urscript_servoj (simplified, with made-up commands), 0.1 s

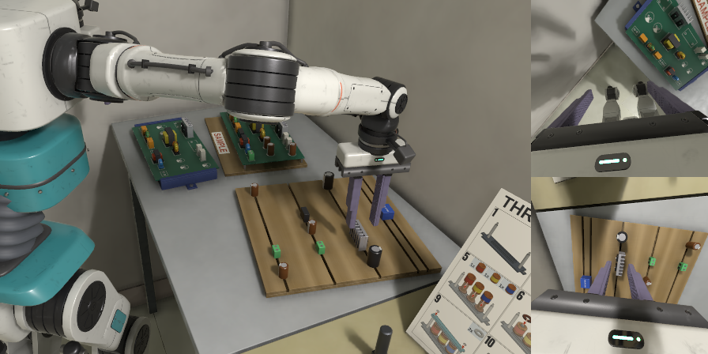R joints 67 119 -89 91 -79 71 126, 166 -681 73, 0 0 -100, -41 91 0, 38. L joints 148 -1 -135 112 -30 47 -118, 345 22 176, 0 0 -100, 0 -100 0, 128. Torso joints 348. Base. Camera -607 -643 643, 82 17 -54, 23 -97 3
right: servoj([1.1685, 2.0784, -1.5468, 1.5890, -1.3757, 1.2387, 2.2035])
right: rq_move(179)
left: servoj([2.5821, -0.0253, -2.3604, 1.9577, -0.5170, 0.8228, -2.0682])
left: rq_move(0)
set_torso([0.348])
set_base([0.000, 0.000, 0.0000])

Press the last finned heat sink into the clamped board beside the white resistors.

right: servoj([1.1661, 2.0667, -1.5775, 1.5833, -1.3749, 1.2052, 2.2022])
